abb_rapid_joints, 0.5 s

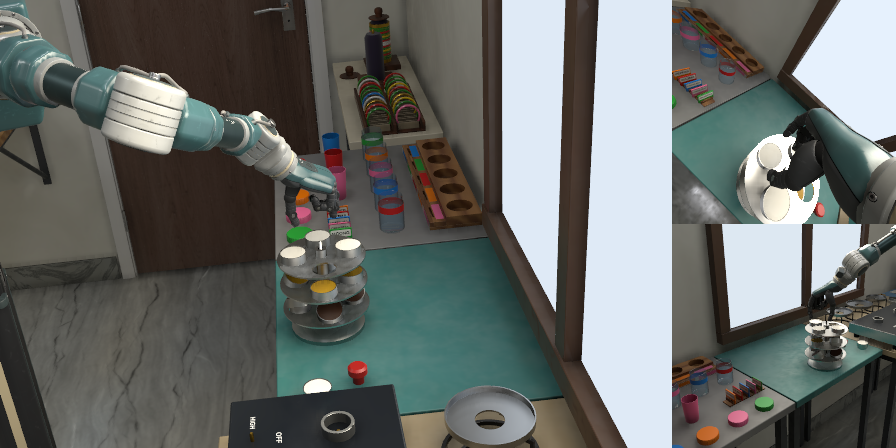R joints 84 63 -115 111 36 -40 80, 526 -212 1013, 0 13 -99, 100 1 0, 39, tips 15 10 124, 15 83 125, 7 44 74, -10 40 66, -21 39 60. Torso joints 882. Base. Camera 125 -1631 1745, 26 85 -46, 94 -34 -9
MoveAbsJ [84.0,62.9,-115.2,110.7,35.7,-39.8,80.1], vmax, fine, tool0;
g_MoveTo 38.6;
Set_thumb [15.2,9.8,124.0];
Set_index [14.7,83.1,125.4];
Set_middle [6.6,43.7,74.1];
Set_ring [-9.7,40.0,65.6];
Set_little [-21.3,39.0,59.6];
Set_torso [882.5];
Set_base [0.0,0.0,0.0];

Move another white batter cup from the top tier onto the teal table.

MoveAbsJ [80.9,61.4,-114.5,108.2,32.8,-38.3,82.1], vmax, fine, tool0;
g_MoveTo 38.8;
Set_thumb [15.2,10.0,124.0];
Set_index [14.8,82.6,125.4];
Set_middle [6.6,43.8,74.1];
Set_ring [-9.8,40.8,65.4];
Set_little [-21.2,39.1,59.1];
Set_base [-0.1,0.1,0.0];
